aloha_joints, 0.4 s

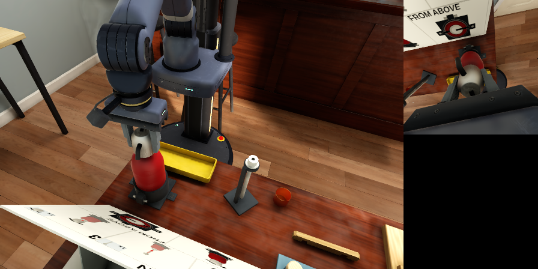R joints -16 47 59 0 74 -170, 600 159 192, 0 0 -100, 10 -99 0, 49. Torso joints 509. Camera 893 398 590, -67 -23 -71, -36 93 4
[-0.286, 0.816, 1.028, 0.000, 1.294, -2.961, 0.44, 0.509]

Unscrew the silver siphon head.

[-0.286, 0.776, 0.976, -0.002, 1.378, -2.778, 0.55, 0.510]
